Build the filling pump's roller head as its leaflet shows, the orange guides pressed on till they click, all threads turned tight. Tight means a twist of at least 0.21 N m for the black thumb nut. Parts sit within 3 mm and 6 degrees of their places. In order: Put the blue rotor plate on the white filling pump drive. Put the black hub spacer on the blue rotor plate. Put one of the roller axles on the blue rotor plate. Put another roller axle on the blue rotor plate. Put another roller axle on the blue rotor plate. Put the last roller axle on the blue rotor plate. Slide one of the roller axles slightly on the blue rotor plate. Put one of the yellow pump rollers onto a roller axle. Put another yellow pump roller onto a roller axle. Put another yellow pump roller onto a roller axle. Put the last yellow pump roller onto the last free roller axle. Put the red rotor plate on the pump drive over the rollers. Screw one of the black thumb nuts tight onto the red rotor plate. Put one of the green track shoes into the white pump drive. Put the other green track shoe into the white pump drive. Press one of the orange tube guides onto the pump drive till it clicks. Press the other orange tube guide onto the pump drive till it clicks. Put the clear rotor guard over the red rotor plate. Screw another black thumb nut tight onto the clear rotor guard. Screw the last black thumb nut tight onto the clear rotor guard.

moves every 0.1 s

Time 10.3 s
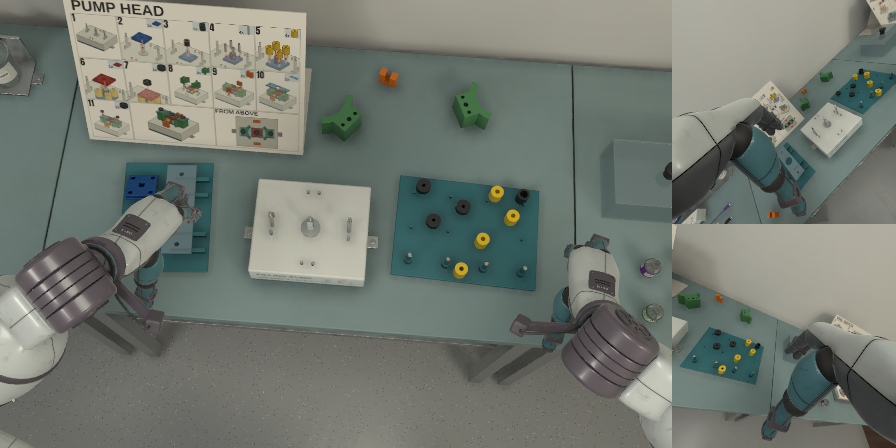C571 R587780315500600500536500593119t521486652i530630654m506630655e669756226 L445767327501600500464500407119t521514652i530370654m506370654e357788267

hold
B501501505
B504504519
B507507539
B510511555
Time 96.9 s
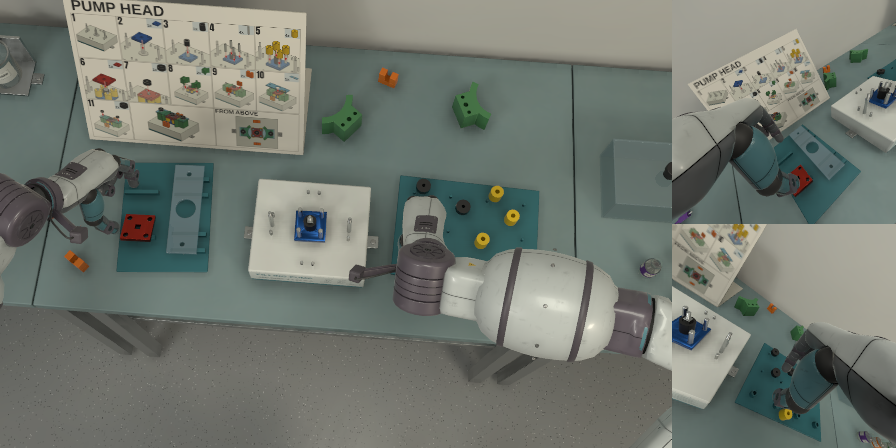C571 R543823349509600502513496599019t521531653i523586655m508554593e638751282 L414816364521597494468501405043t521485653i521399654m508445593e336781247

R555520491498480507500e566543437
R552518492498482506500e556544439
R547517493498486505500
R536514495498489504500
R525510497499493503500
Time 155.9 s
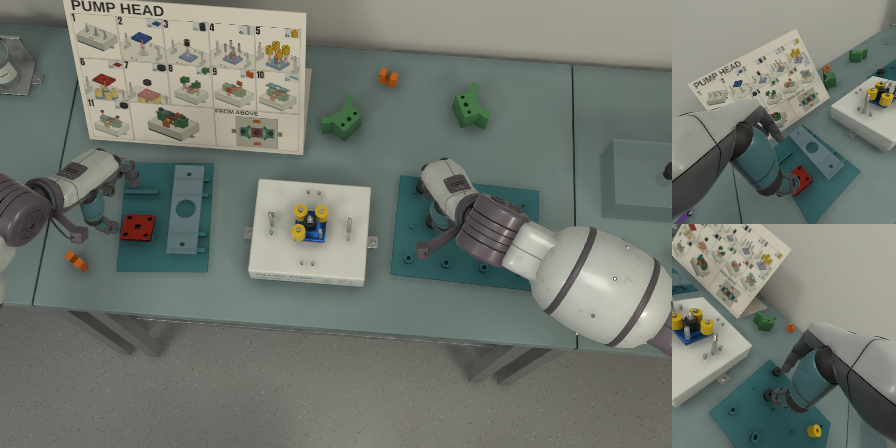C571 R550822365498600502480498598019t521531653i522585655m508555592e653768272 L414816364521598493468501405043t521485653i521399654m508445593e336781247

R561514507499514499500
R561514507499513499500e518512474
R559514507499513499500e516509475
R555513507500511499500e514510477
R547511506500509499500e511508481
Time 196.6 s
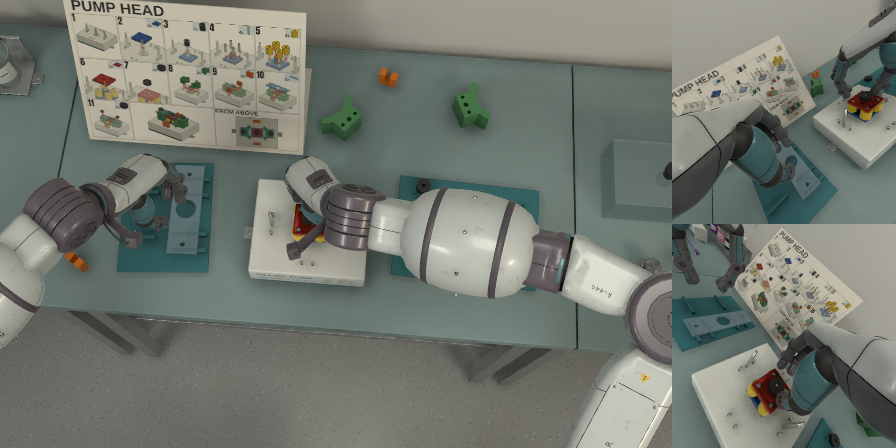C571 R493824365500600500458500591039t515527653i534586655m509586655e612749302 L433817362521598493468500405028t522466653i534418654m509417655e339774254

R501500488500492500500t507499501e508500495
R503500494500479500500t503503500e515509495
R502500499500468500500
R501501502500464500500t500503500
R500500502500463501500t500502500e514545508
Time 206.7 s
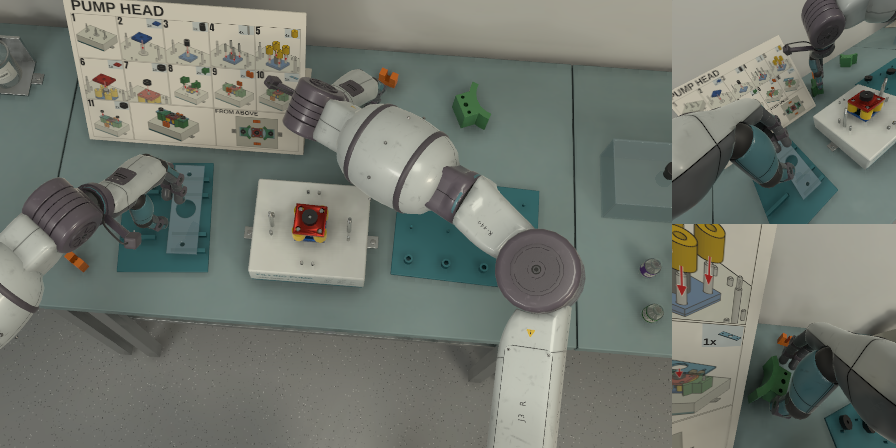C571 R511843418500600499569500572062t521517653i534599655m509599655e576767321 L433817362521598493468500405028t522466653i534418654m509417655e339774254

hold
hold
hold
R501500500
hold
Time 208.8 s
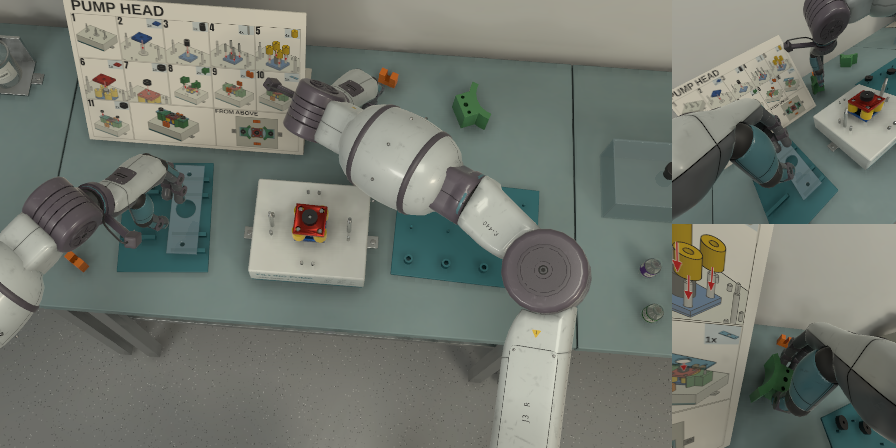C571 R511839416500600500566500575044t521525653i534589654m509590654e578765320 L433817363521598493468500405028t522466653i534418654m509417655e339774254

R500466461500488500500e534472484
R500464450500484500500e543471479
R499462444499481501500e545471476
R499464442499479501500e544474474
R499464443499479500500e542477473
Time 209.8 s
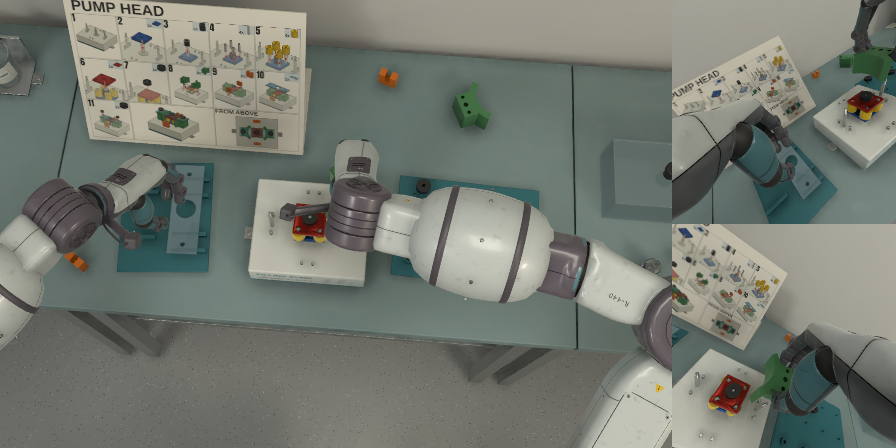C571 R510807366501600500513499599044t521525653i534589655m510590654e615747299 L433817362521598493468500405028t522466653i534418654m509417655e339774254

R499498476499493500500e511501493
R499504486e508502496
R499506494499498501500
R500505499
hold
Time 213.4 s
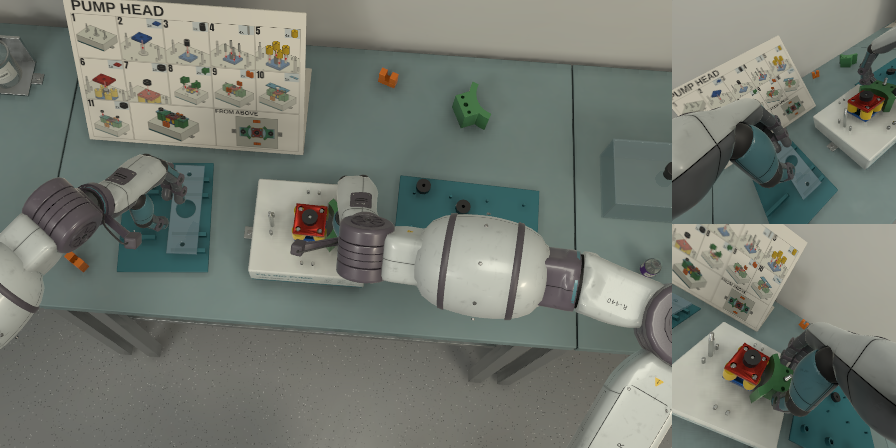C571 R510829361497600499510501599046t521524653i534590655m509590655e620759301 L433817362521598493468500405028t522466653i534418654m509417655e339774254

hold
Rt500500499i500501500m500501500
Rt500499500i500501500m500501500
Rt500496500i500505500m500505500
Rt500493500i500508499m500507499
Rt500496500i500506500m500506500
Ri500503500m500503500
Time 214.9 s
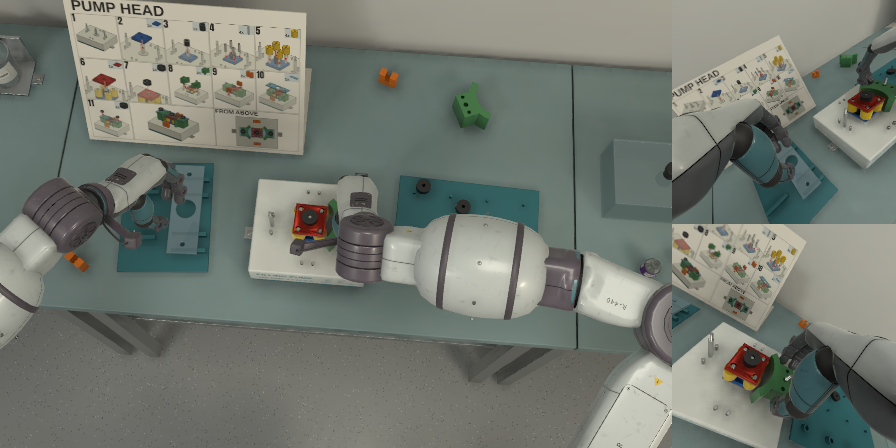C571 R510828361497600499511501599061t521517653i534599655m509599655e620758301 L433817362521598493468500405028t522466653i534418654m509417655e339774254

R505479505500499500500
R512485512500498499500
R524492526500496499500e515501490
R535499538500494500500e520508488
R542503545500493500500e525515487
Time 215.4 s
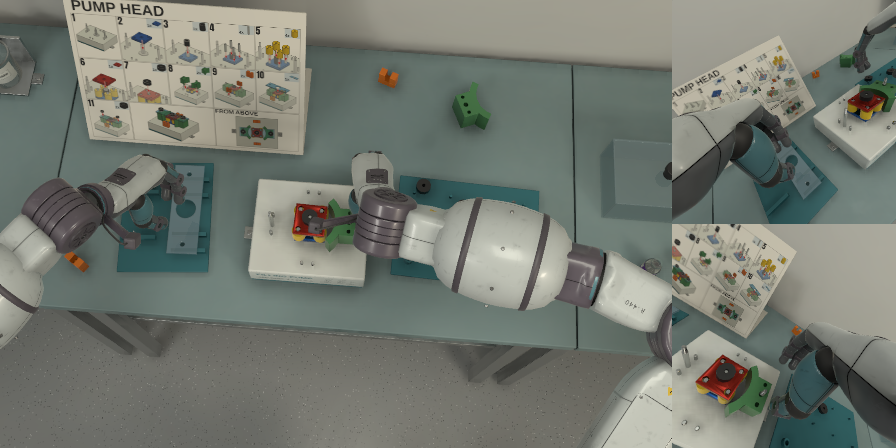C571 R517822368498600499507501600062t521517653i534599655m509599655e625758297 L433817362521598493468500405028t522466653i534418654m509417655e339774254

R545505547501492500500e522517489
R545505548501491500500e518516491
R545506547501490500500e516516492
R544506547501490500500e512516495
R545505548502490499500e508516498
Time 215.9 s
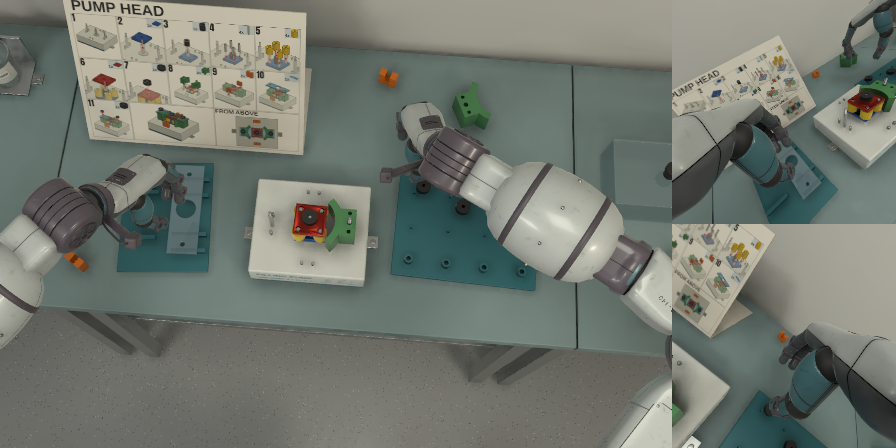C571 R541824394499600498490502599062t521517653i534599655m509599655e634766293 L433817362521598493468500405028t522466653i534418654m509417655e339774254

R545506548502491499500e504515501
R544506547502491500500e501516504
R543505546501492500500e498517506
R541506544501492500500e494516509
R535506538501494500500
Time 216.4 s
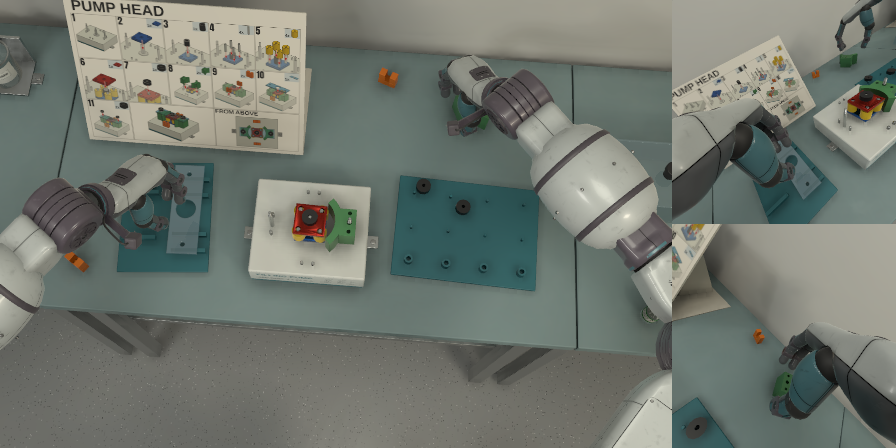C571 R561827415500600499476501597062t521517653i534599655m509599655e633774296 L433817362521598493468500405028t522466653i534418654m509417655e339775254

R528503531502496499500
R520503522502497499500
R513502514
R507501507
hold
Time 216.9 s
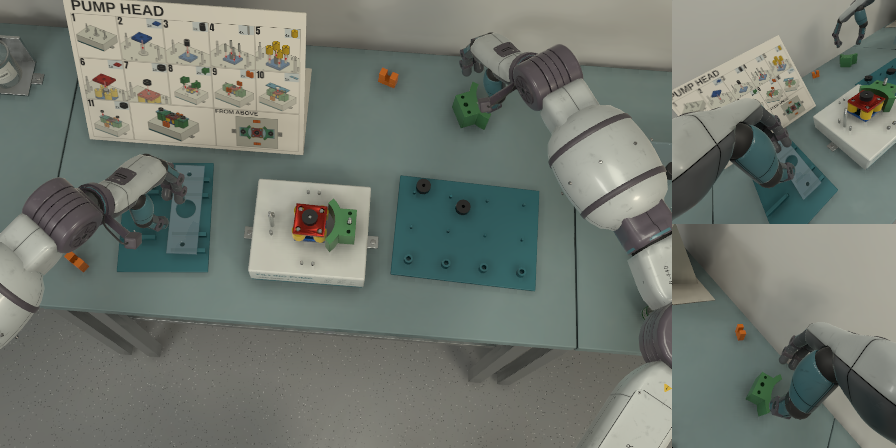C571 R573829427500600500469500595062t521517653i534599655m509599655e630778299 L433817362521598493468500405028t522466653i534418654m509417655e339774254

R500500500500500500500
hold
R500500500
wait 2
R496507499
R492514497
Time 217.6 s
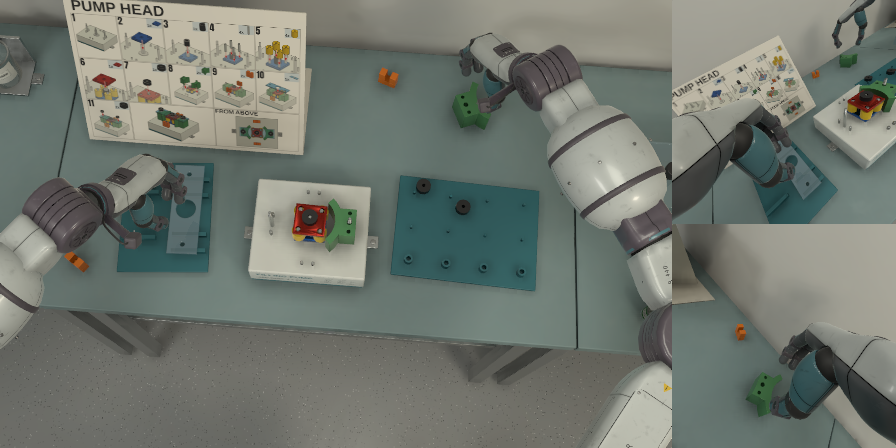C571 R572830427500600500469500595062t521517653i534599655m509599655e630778299 L433817362521598493468500405028t522466653i534418654m509417655e339774254

R489524496500499500500e501506500
R489527496
R492526497500499500500
R496521498
R499515499
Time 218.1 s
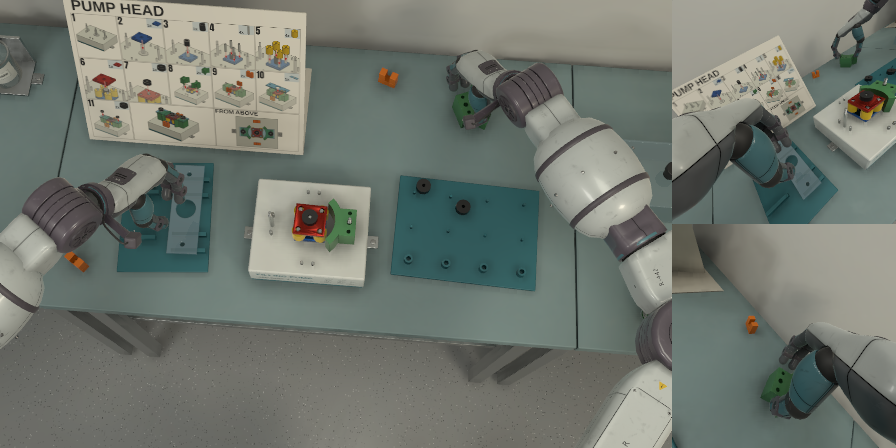C571 R568841426500600500468500595062t521517653i534599655m509599655e630782299 L433817362521598493468500405028t522466653i534418654m509417655e339775254

R499511500
R500505500
R500502500
R500500500
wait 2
Rt500504500i500496500m500496500
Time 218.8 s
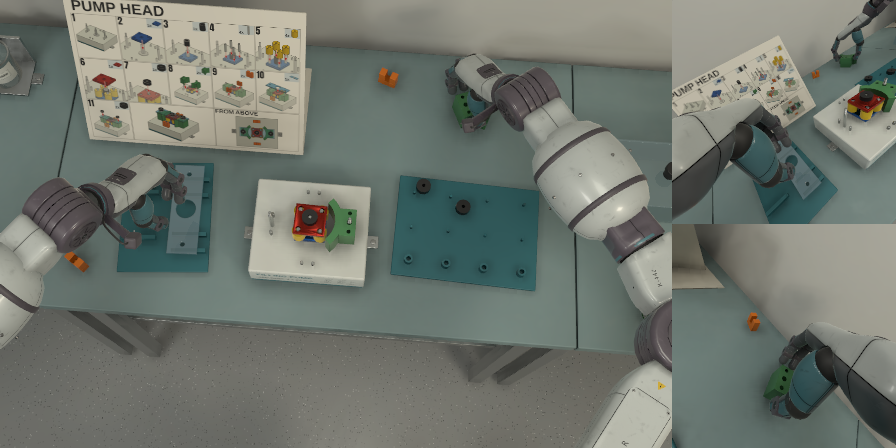C571 R568844426500600500468500595062t521517653i534599655m509599655e630784300 L433817362521598493468500405028t522466653i534418654m509417655e339775254

Rt500505500i500495500m500495500
Rt500505500i500495500m500495500
Rt500504500i500494500m500495500
Rt500504500i500494500m500495500
Ri500494500m500495500
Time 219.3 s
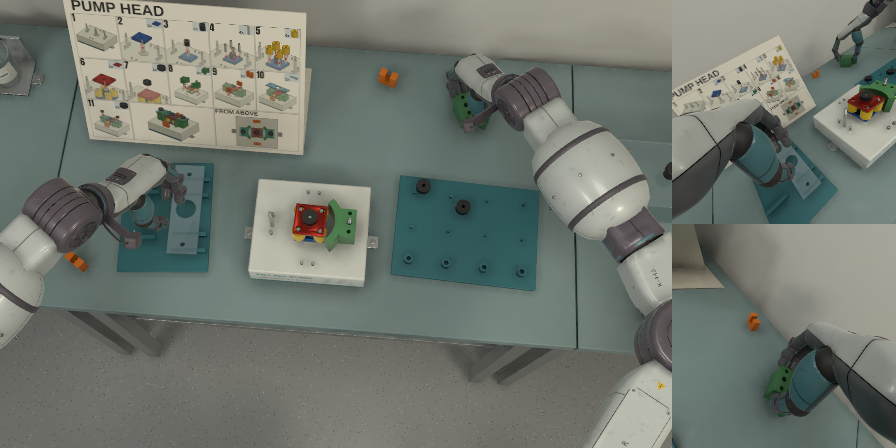C571 R568844426500600500468500595048t521523653i534591655m509592655e630784300 L433817362521598493468500405028t522466653i534418654m509417655e339775254

Rt500499500i500499500m500499500
Rt501508499i499496499m499497499
Rt501518497i499492498m499493498
Rt502525495i499488498m499490497
Rt502523495i499489498
R500495500t502524495i499487498m500488497
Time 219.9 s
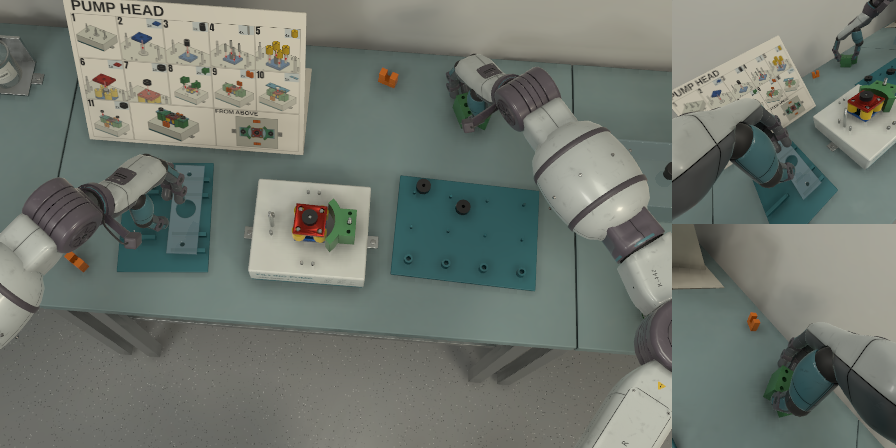C571 R568844426500600500468500595045t521525653i534590655m509590654e630784300 L433817362521598493468500405028t522466653i534418654m509417655e339775254

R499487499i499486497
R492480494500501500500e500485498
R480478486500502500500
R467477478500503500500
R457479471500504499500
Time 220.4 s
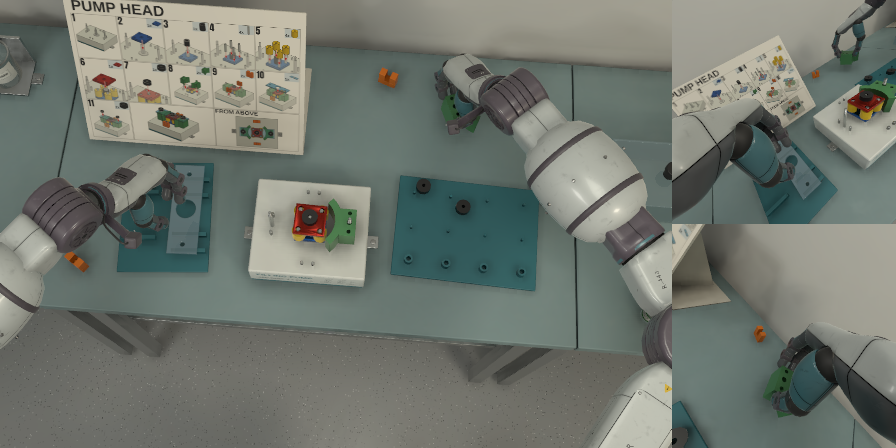C571 R559835419500600501471500596044t521525653i534589655m509590655e631778298 L433817362521598493468500405028t522466653i534418654m509417655e339774254

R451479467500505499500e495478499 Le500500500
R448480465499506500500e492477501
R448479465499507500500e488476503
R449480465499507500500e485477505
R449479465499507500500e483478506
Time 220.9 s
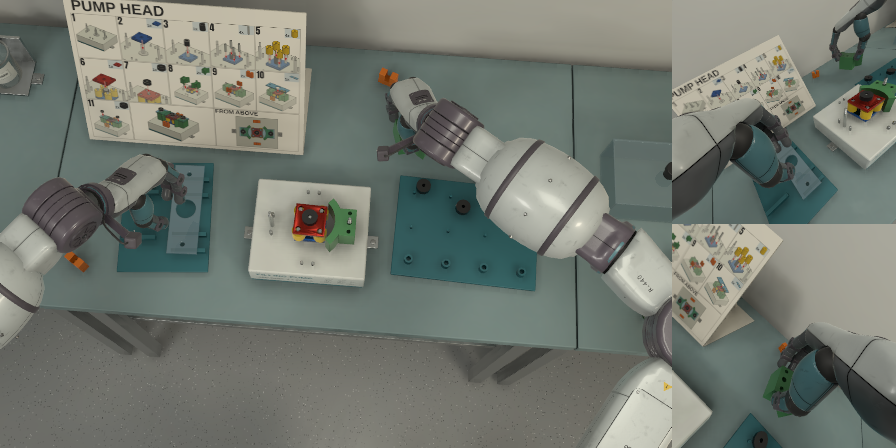C571 R533825402500600500482500598044t521525653i534589655m509590655e626767299 L433817362521598493468500405028t522466653i534418654m509417655e339775254

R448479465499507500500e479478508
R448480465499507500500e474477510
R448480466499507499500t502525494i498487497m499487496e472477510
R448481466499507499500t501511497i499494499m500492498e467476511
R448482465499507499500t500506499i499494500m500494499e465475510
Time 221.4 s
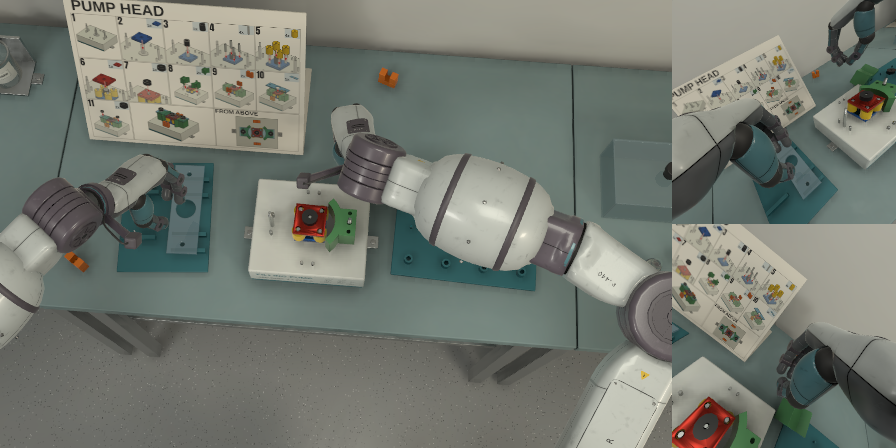C571 R507814384501600500495500600004t524551648i532574652m509576651e614755304 L433817362521598493468500405028t522466653i534418654m509417655e339774254

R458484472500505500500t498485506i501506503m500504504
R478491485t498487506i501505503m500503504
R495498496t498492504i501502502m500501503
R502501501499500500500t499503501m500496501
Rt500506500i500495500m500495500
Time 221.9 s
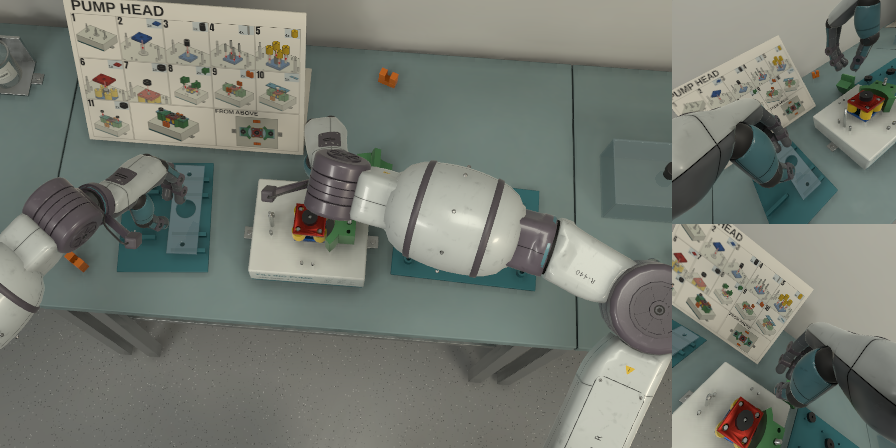C571 R499811379501600500499500600013t521542653i533576655m509575655e606750306 L433817362521598493468500405028t522466653i534418654m509417655e339774254

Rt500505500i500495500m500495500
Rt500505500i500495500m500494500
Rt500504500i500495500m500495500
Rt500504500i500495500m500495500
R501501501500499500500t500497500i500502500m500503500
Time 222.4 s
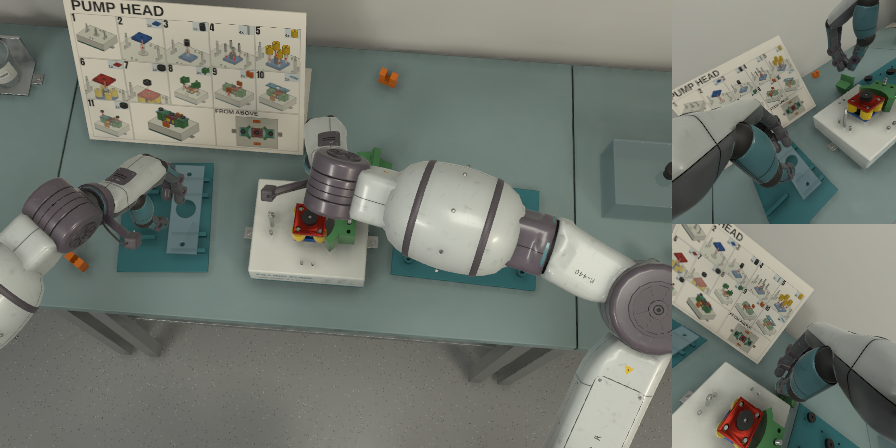C571 R499811379501600500498500600000t521548653i533569655m509568655e606750306 L433817362521598493468500405028t522466653i534418654m509417655e339774254

R503503502500495498500t500492500i500507500m500507500
R505506504499489496500t500489500i500511500m500511500
R508509507498482494500t500488500i500511500m500511500
R510511509498476492500t500488500i500511500m500512500e510510499
R512512510500470490500t500488500i500511500m500511500e510511499
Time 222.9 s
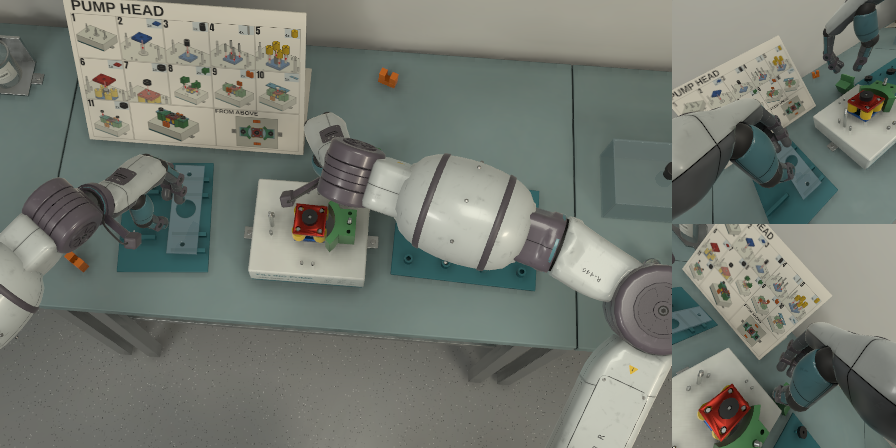C571 R503815382511599499471504595031t521532653i533583655m509584655e609754306 L433817362521598493468500405028t522466653i534418654m509417655e339774254

R512513509501467488500t500489500i500511500m500511500e510511499
R512513508502465488500t500489500i500511500m500511500e511513499
R511512507503465488500t500488500i500511500m500511500e510512499
R512513507505465489500t500490500i500509500m500509500e513515498
R512513507506465490500t500494500e514515497
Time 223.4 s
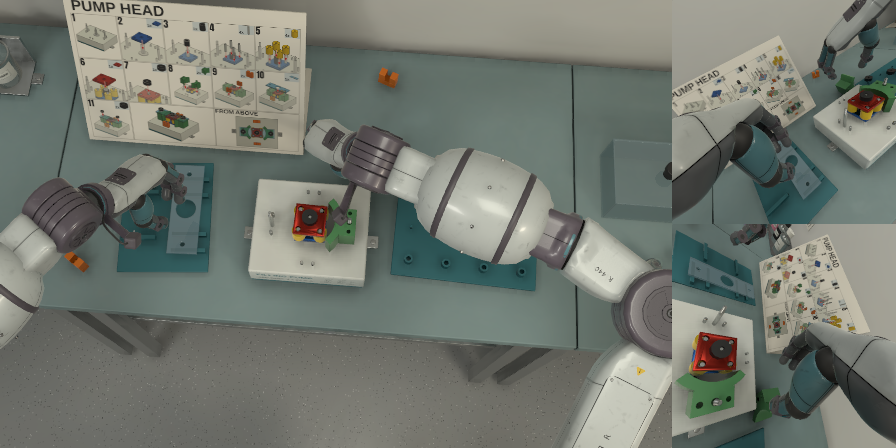C571 R509821386528594518422511562063t521516653i533600655m509600655e614760305 L433817362521598493468500405028t522466653i534418654m509417655e339774254

R514513507507466490500
R514514506507468491500
R513512506507472493500
R512511506506477495500e513516496
R509508505505483497500e510510496
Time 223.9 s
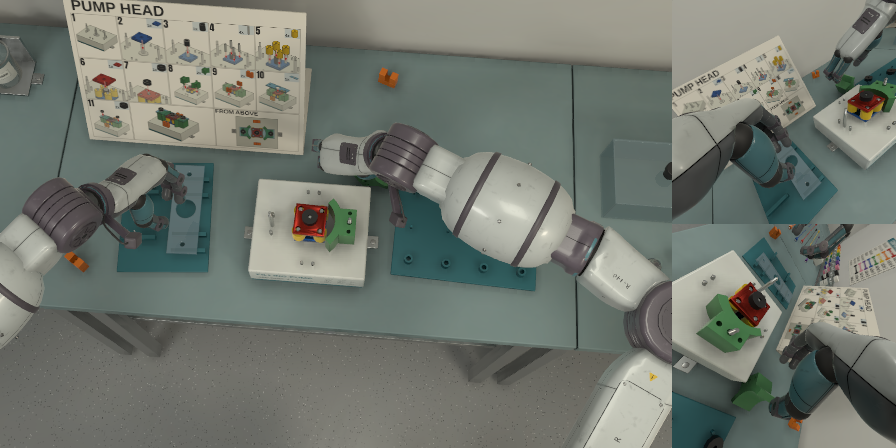C571 R516827390525587542404518520066t521515653i533601655m509601655e621768303 L433817362521598493468500405028t522466653i534418654m509417655e339774254

R507506504503489498500
R503503502
hold
R500500500500500500500
hold
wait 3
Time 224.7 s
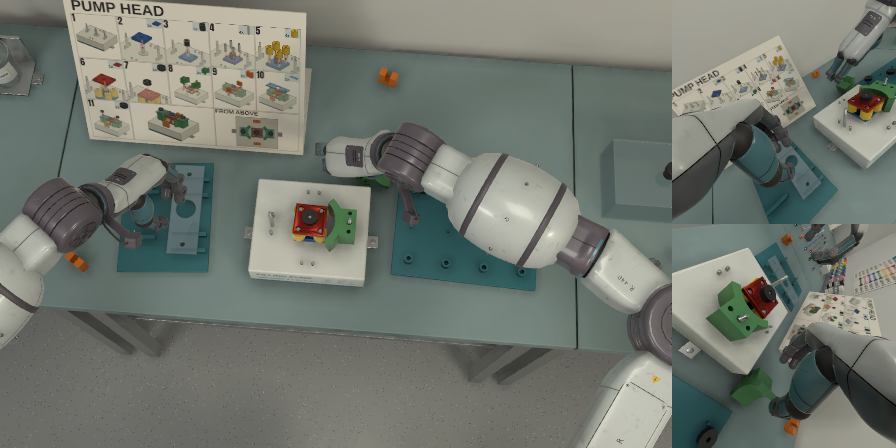C571 R517828391523586545403519513066t521515653i533601655m509601655e623770302 L433817362521598493468500405028t522466653i534418654m509417655e339774254

R501508501
R503516501500499500500
R504523502
R504524503e503510500
R503525503501499500500e501508501
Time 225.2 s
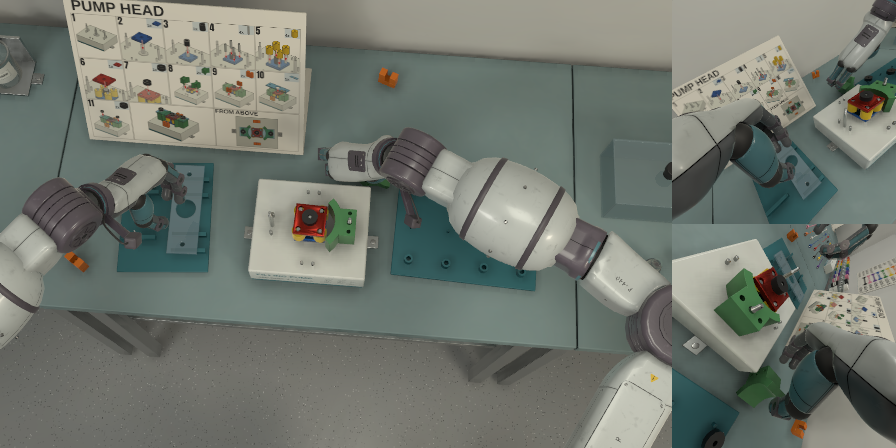C571 R518836392522586545403519512066t521515653i533601655m509601655e624774303 L433817362521598493468500405028t522466653i534418654m509417655e339774254

R503523503e501509501
R502519502
R501512502
hold
R500502500
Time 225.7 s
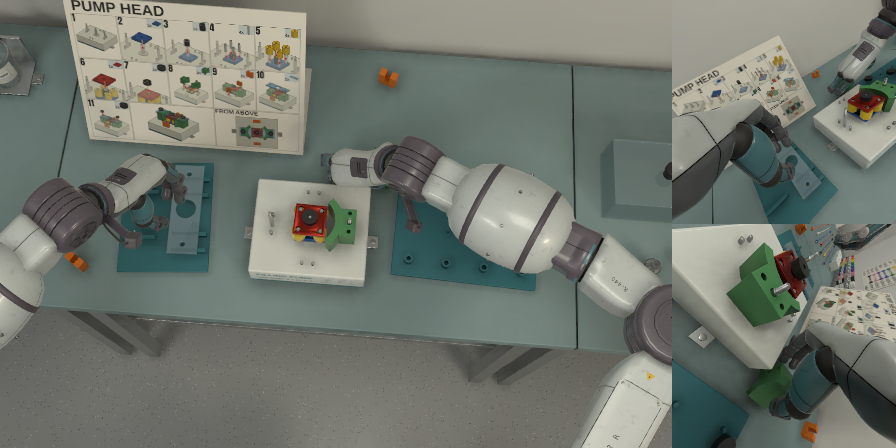C571 R519844393522586546402519512066t521515653i533601655m509601655e624778303 L433817362521598493468500405028t522466653i534418654m509417655e339774254

hold
hold
Rt500505500i500497500m500496500
Rt500507500i500495500m500495500
Rm500495500
Rt500505500i500495500m500495500
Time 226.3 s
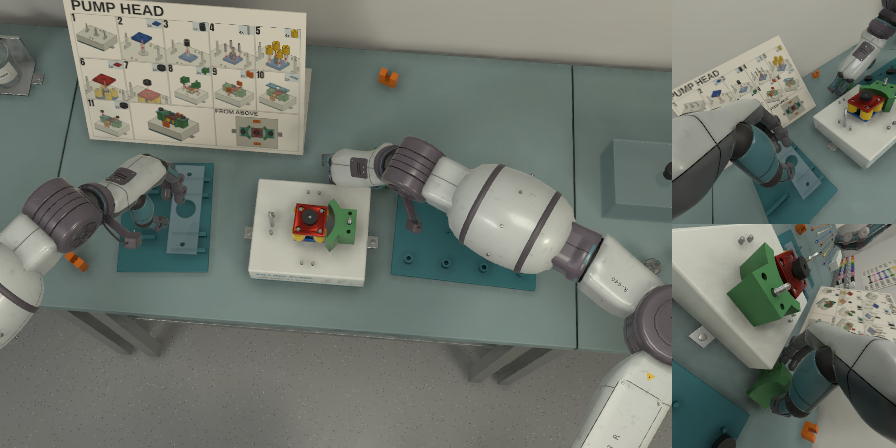C571 R519844393522586546402519512057t521520653i533597655m509597655e624778303 L433817362521598493468500405028t522466653i534418654m509417655e339774254

Ri500495500m500495500
Rt500503500i500495500m500495500
Rt500504500i500495500m500495500
Rt500504500i500495500m500495500
Rt500504500i500495500m500495500
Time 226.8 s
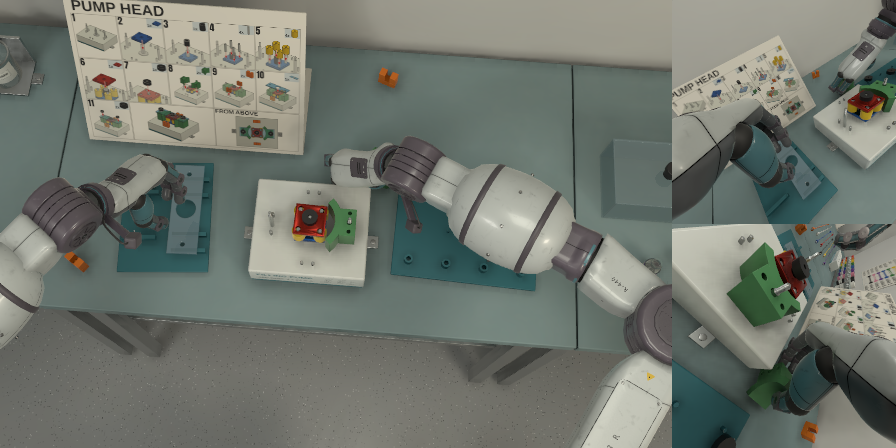C571 R519844393522586546402519512043t521526653i533589655m509589655e624778303 L433817362521598493468500405028t522466653i534418654m509417655e339774254

Rt500504500i500495500m500495500
Rt500504500i500495500m500500499
Rt500500499i500495500
Ri500498500
Rt501511498i500495499m500493499
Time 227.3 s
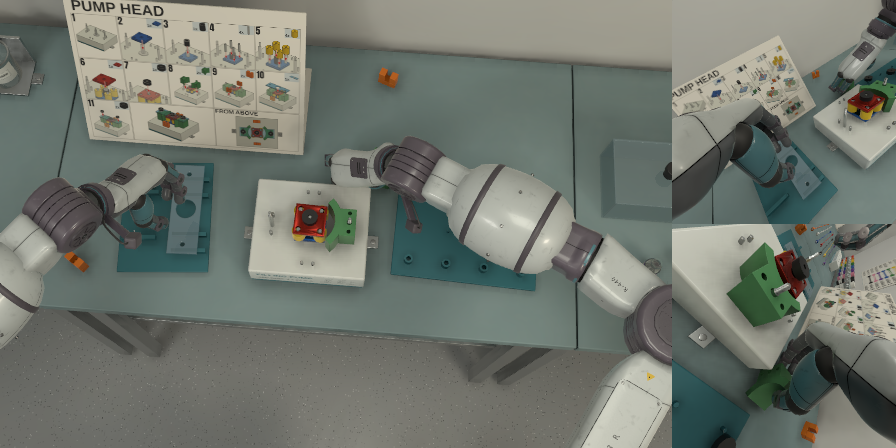C571 R519844393522586546402519512038t521527653i533584655m509588654e624778303 L433817362521598493468500405028t522466653i534418654m509417655e339774254

Rt502523495i499491497m500488497
Rt503531492i498486496m499485496
hold
R500499500t502528492
R500497500m500486495
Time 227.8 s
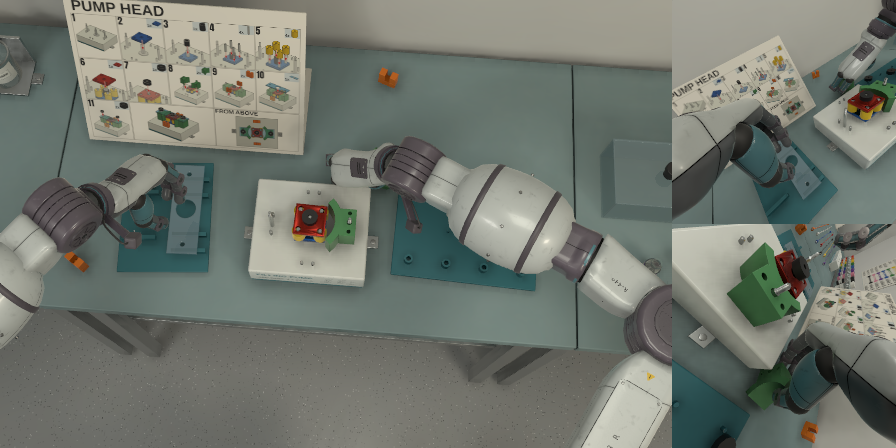C571 R519844393522586546402519512034t522531653i533584655m508585654e624778303 L433817362521598493468500405028t522466653i534418654m509417655e339774254

R500494500
R500491500
R500490501498501500500
R500491502496502501500
R500494504493504501500
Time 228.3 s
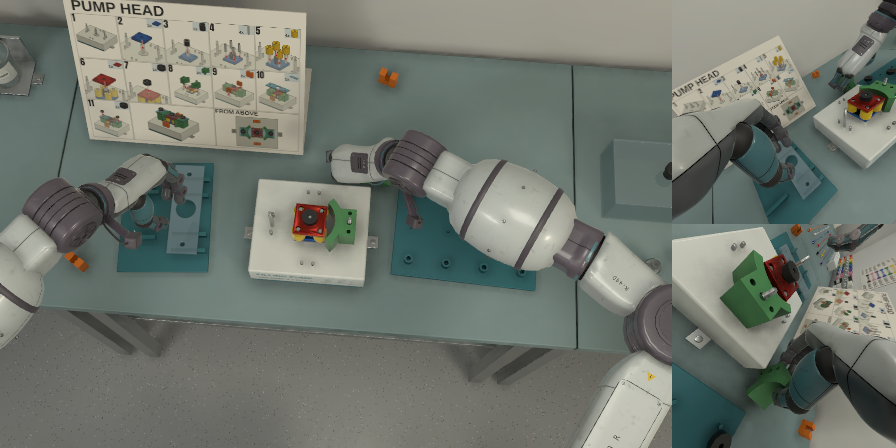C571 R519841393522587544402518512034t522531653i533584655m509585654e624777303 L433817362521598493468500405028t522466653i534418654m509417655e339774254

R501495505491506502500
R501495506491507502500
R501495507491507503500
R501496507490507503500
R501497507490507503500e489500507
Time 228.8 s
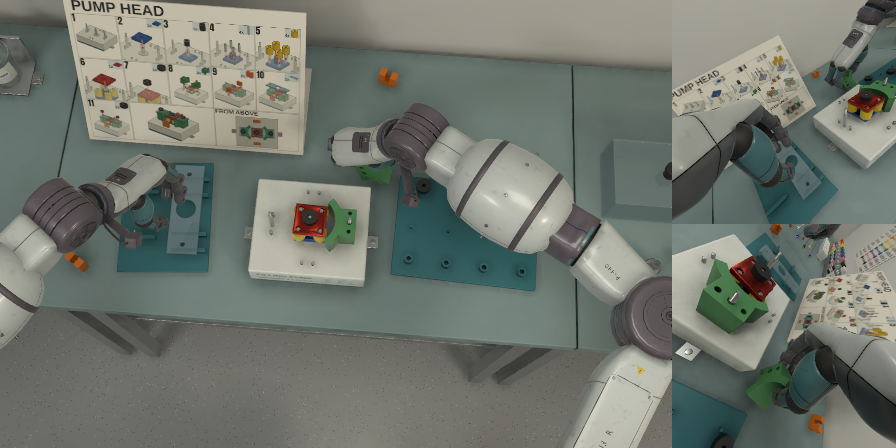C571 R519839396522594527404517520034t522531653i533584655m509585654e619777306 L433817362521598493468500405028t522466653i534418654m509417655e339774254

R501498507490507504500e490499506
R501498507489508504500
R502498508488509505500
R503499509487509506500
R503499510487509507500
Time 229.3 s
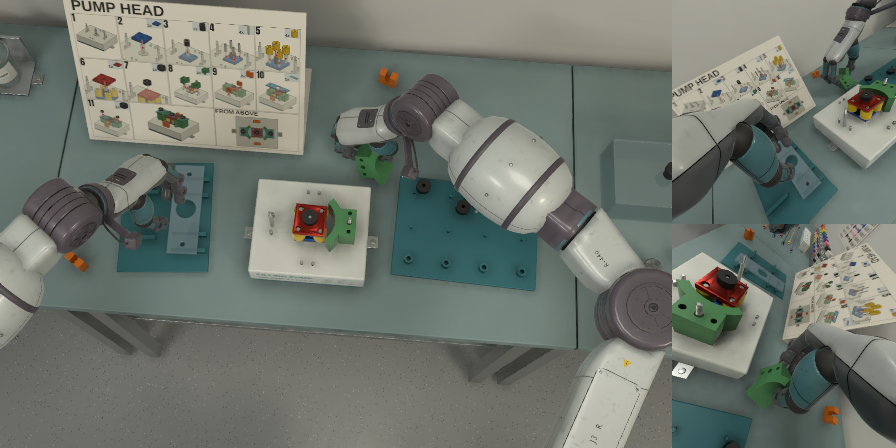C571 R520838399516599504406514531034t522531653i533584655m509585654e614779310 L433817362521598493468500405028t522466653i534418654m509417655e339774254

R503500509487509507500
R503500508488510507500
R503500508488510507500
R503501508489509507500e493509505
R503502507489509507500e494508504
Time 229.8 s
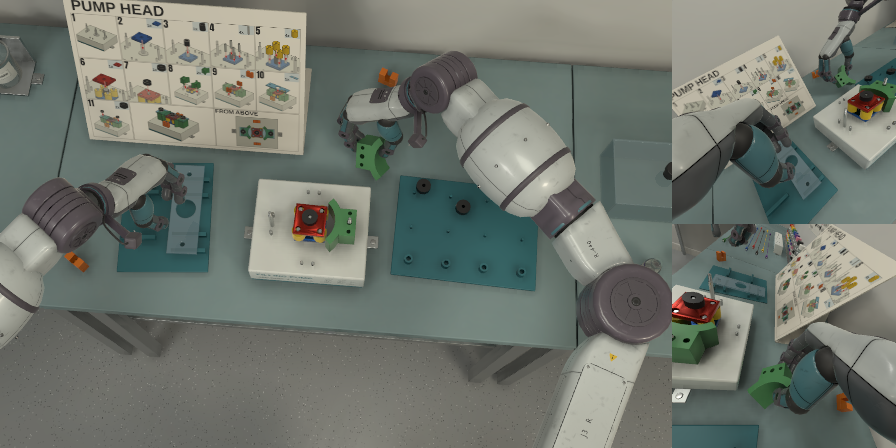C571 R521839401504598483410511542033t521531653i533583655m509585654e610785312 L433817362521598493468500405028t522466653i534418654m509417655e339774254

R504502507489509508500e496510503
R503501507489509509500e496512503
R504504507489509509500e496515503
R503504508489510510500e497515503
R504504507488510511500e499516501
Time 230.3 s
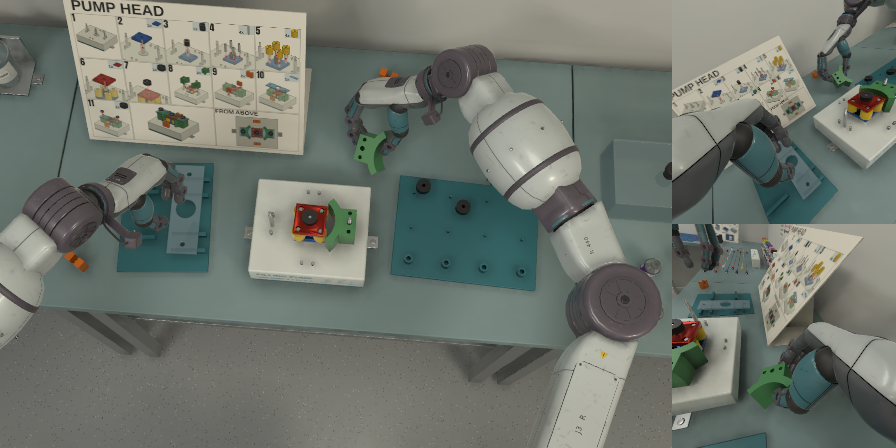C571 R522839404485592465416507554033t521531653i533583655m509585654e608791314 L433817362521598493468500405028t522466653i534418654m509417655e339774254

R504506506488511511500
R505505507489511512500
R505506506489511512500
R505507506489511513500
R504507506489511514500i499486496m499485495
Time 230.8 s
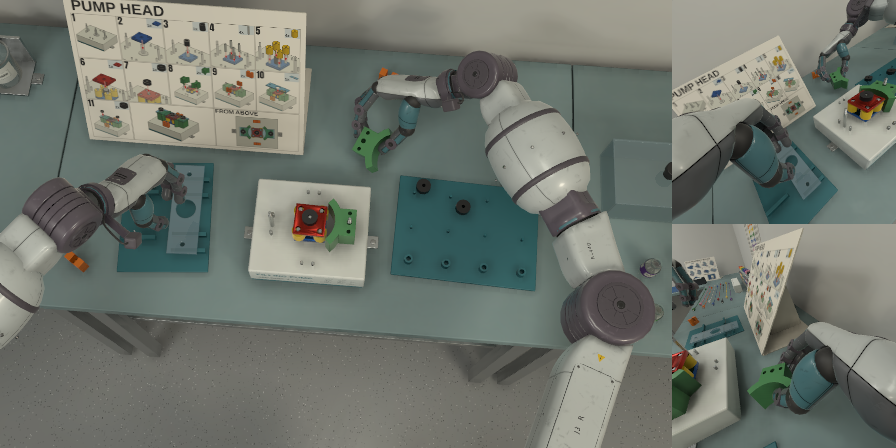C571 R523842407457576452428504569033t521531653i533583655m509585654e609801313 L433817362521598493468500405028t522466653i534418654m509417655e339775254

R505509506490511514500
R505509505490511514500
R505508505492510513500
R503508504493509512500
R502506503495507509500e505523493
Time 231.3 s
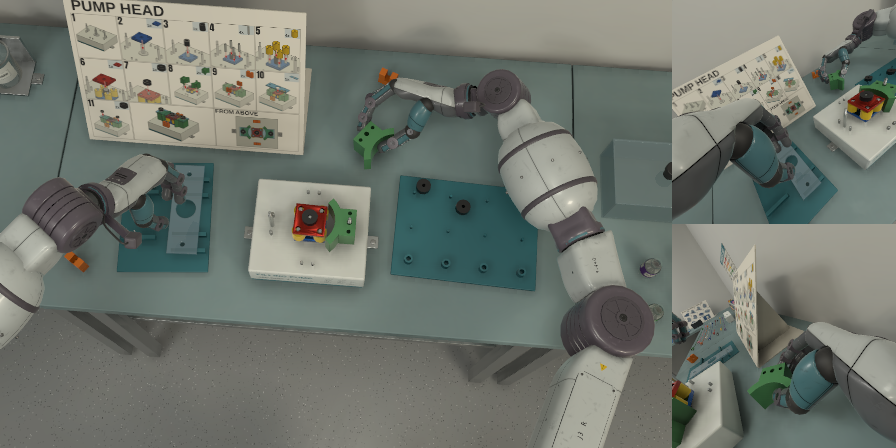C571 R524845410435558451440501580033t521531653i533583655m509585654e613813310 L433817362521598493468500405028t522466653i534418654m509417655e339775254

R501504501496505507500
R501502501498503504500
hold
hold
hold
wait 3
